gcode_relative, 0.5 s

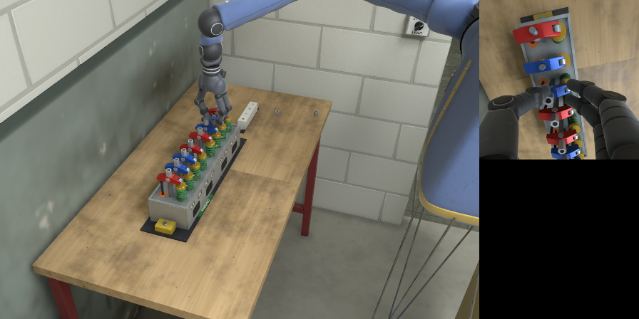R 894 -249 211, 0 1 -100, -98 21 0, 26, tips 0 -27 177, 15 22 178, -15 22 178. Base. Camera 251 1156 1162, 29 -75 -60, -93 -36 0

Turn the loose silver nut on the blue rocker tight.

G91 G1 X-3.8 Y32.9 Z0.4 A-0.3 B0.2 C0.1 S20.7
M100 (thumb) 0.0 2.1 0.0
